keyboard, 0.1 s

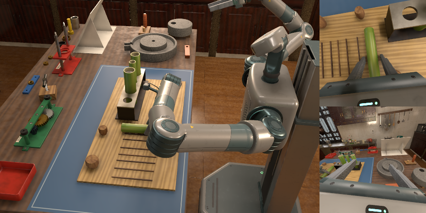R 272 640 1687, -95 31 0, 8 25 97, 128. L -53 955 1078, -37 93 4, 11 1 99, 57. Base. Camera 996, 0 61 79, 100 0 0

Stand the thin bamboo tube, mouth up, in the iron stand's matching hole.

-
